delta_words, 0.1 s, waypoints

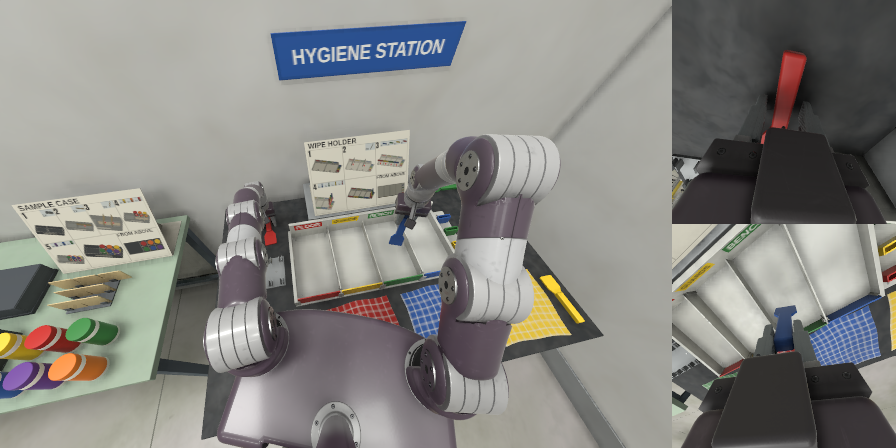R 232 613 448, 2 99 13, 99 0 -15, 27. L -316 857 607, 0 100 -1, 96 0 27, 47. Base. Camera 867, 0 82 58, 100 0 0

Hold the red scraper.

R right 0 cw 1 close 10 L right 0 tipleft 1 B500500500
